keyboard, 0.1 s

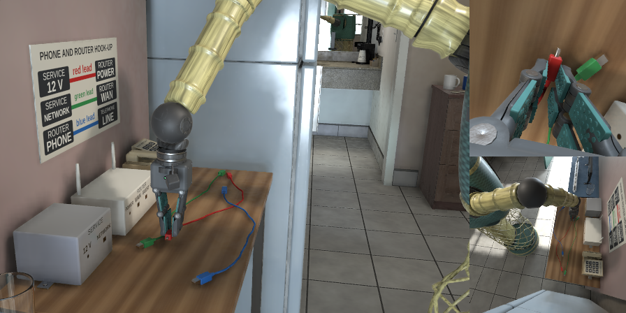R -130 445 990, -1 100 0, -99 -1 14, 13. Base. Camera 490, 1 28 96, 100 -2 0

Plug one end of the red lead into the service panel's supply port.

> a3 r4 s18 k4 e5 j2 x13
